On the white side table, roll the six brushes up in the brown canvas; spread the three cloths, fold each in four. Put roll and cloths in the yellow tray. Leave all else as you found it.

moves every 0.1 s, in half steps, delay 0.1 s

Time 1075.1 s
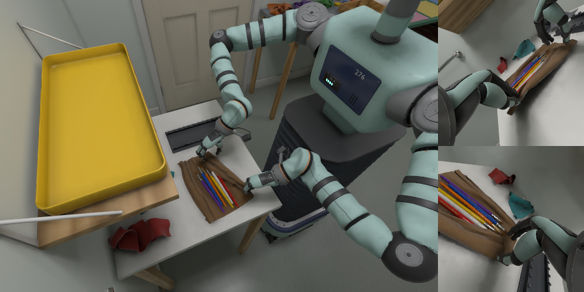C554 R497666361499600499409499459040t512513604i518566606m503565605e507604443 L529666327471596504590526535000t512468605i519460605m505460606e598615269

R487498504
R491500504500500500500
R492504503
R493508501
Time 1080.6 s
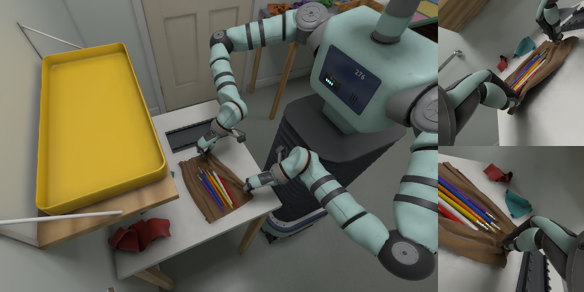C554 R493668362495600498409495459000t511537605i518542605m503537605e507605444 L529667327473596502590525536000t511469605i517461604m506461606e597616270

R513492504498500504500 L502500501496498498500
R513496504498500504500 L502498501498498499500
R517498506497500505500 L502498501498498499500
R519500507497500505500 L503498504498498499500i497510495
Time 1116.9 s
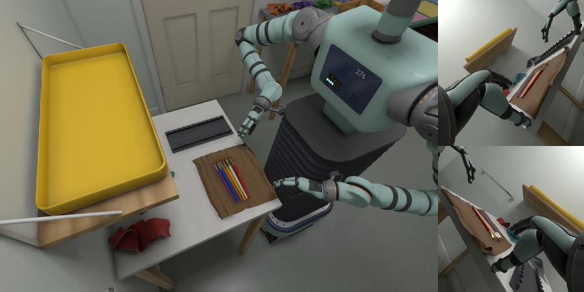C554 R533664385463579451452439437075t512496604i518583605m503583606e533623487 L559664326439579509578562489075t512505605i518417606m504417605e675645310

R513520506496496503500 L510520507502494505500
R505520503 L505518503
R502518501 L502518501
R500518500 L500520500
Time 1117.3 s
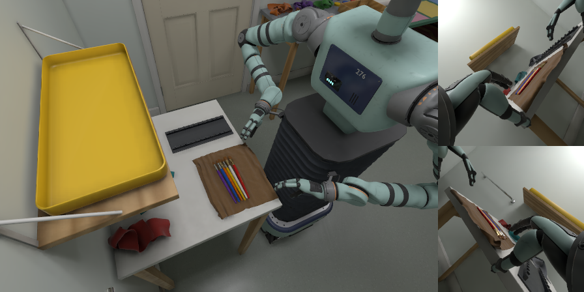C554 R535669386462577448455436438075t512496604i518583605m503583606e537625489 L561669327436577507576564492075t512505605i518417606m504417605e679645316

R500518500e499508493 L501520498
R500518500e497508492 L501518498
R498518499e501508494 L498518499
R498516499e503508495 L498516499
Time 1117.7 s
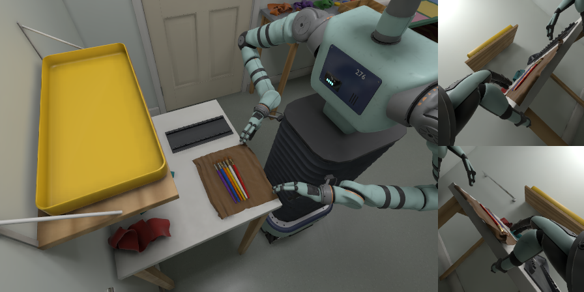C554 R534674386462577448455436438075t512496604i518583605m503583606e537626488 L561674326436577507576564492075t512505605i518417606m504417605e678645315

R500514500e503506495 L500514500
R500510500 L500510500
R500506500 L500506500
hold
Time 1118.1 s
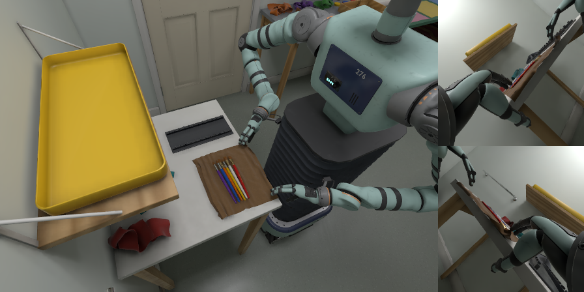C554 R534677385462577448455436438075t512496604i518583605m503583606e537628487 L560677326436577507576564492075t512505605i518417606m504417605e677646315

hold
hold
R500500500 L504500500
R496502498 L504502500
R497504496 L505504503
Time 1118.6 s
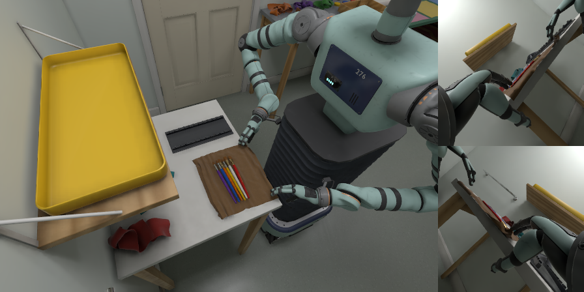C554 R533678385462577448455436438075t512496604i518583605m503583606e538628486 L560678326436577507576564492075t512505605i518417606m504417605e677646315

R496504498 L505506503
R496504498 L508506502
R496504498 L508504502
R498504499 L506504501
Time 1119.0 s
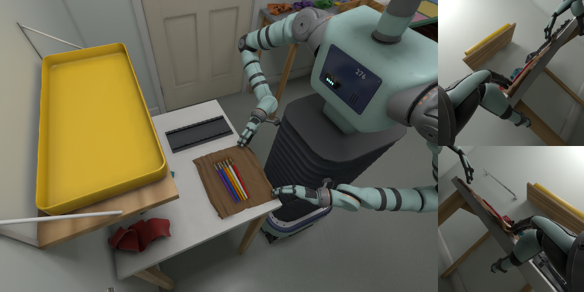C554 R532679385462577448455436438075t512496604i518583605m503583606e537629486 L561679327436577507576564492075t512505605i518417606m504417605e678645315

R500502500 L504504502
R502500501 L504504502
R505498503
R507498504 L502500501
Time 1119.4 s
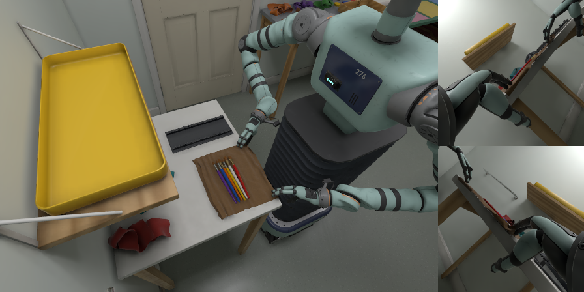C554 R532680385462577448455436438075t512496604i518583605m503583606e537629485 L562681327436577507576564492075t512505605i518417606m504417605e678645314

R509498504 L502500501
R508498506 L504500500
R508498506499500502500
R511498505 L504498502
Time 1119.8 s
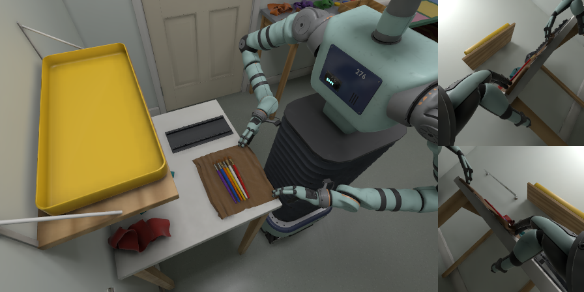C554 R534680386462577448455436438075t512496604i518583605m503583606e538629486 L562681327436577507576564492075t512505605i518417606m504417605e678645314

R512498504 L504498502
R511500505 L504498502
R509500504 L504498502
R507498504 L504496502i500500499
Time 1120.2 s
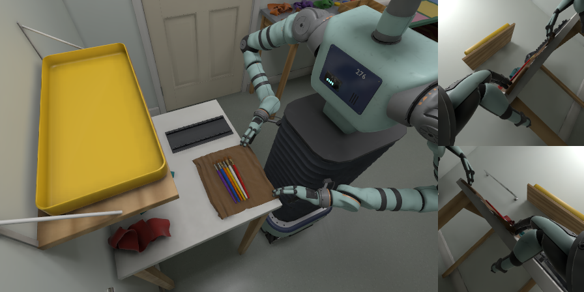C554 R536681387462577448455436438075t512496604i518583605m503583606e540630487 L563681327436577507576564492076t512505605i518417606m504417605e678645315

R507496504 L504496502
hold
L503498499
Li500500501
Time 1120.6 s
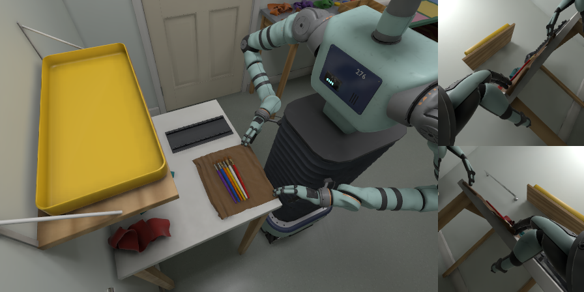C554 R537681387462576448455436438075t512496604i518583605m503583606e540630487 L563681328436577507576564492076t512505605i518417605m504417605e679644315

hold
Rt500502500i500498500m500498500 Lt500498500i500502501m500502500
R501496498t500505501i500496501m500499500 L499496502t501494501i500506501
R500496496t500503500i500497500 L497494501t500498500i500501500
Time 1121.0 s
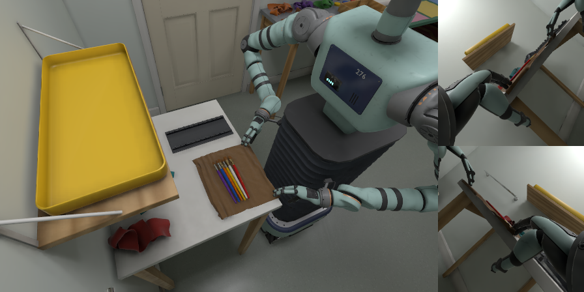C554 R537681387462576448455436438073t512497604i518582605m503582606e540630487 L563681327436577507576564492074t512504605i518417606m504417605e679644315

R501494494t500504501i500497501m500499500 L497494501t500498500i500501500
R500494496t500511501i500493501m500496500 L496494503t500490501i500505501m500504500
R500494496t500503500i500497500 L496492503t500497500i500503500m500505500
R500494496m500496500 L497492501t500498500
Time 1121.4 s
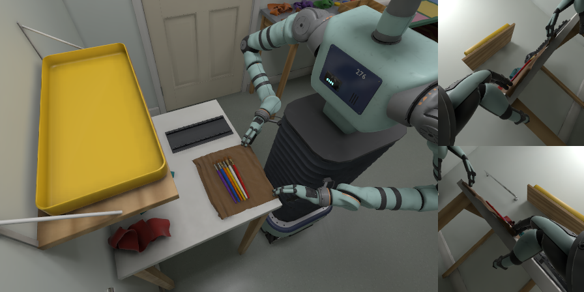C554 R536680386462576448455436438062t513504606i518577606m503580606e540630487 L562680328436577507576564492064t513497605i518421606m504420605e678645315

R499494497t500498499i500499499m500495500 L497494501t500501499m500505500
R497492496t500501499i500497499 L497494501t500499499i500502499m500505500
R497492496i500496500m500495500e489496495 L497492501m500505500
R500494496t500504500i500495500m500495500 L497492501t500496500i500505500m500505500
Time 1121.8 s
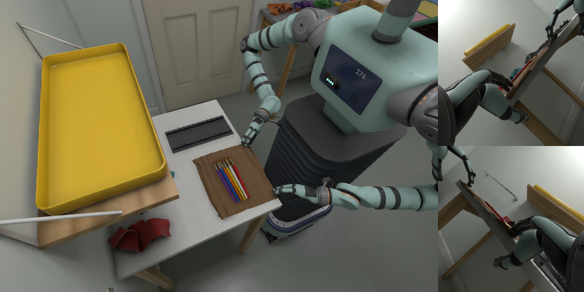C554 R536679385462576448455436438058t513504605i518574605m503575606e540630486 L562680328436577507576564492059t513496605i518423606m504426605e678645316

R500494496t500505500i500495500m500495500 L497494501t500495500i500505500m500504500
R499492497t500506500i500496500m500499499 L497494501t500495500i500505500m500505500
R499492497t501515499i500491500m500496499 L497494501t500496500i500504500m500504500
R499494497t500503500i500496500m500495500 L499494502t500496500i500505500m500505500
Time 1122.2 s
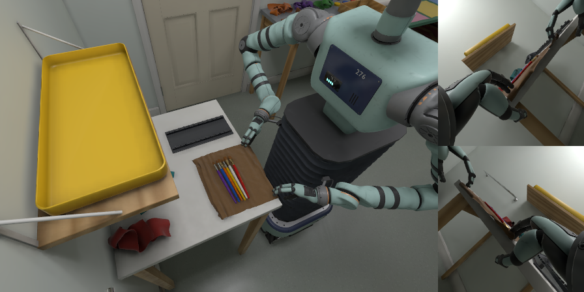C554 R535679384462577448455436438047t513510604i518569605m503570605e538630485 L561679328436577507576564492049t513492604i518429605m504432605e677646316

R499494497t500503500i500496500 L499492502t500496500i500505500m500504500
R499492497t500502500i500497500m500495500 L497492501t500496500i500505500m500505500
R499492497t500503500m500495500 L497494501t500496500i500505500
R500494496t500504500i500497500m500498500 L497494501t500496500i500505500m500505500
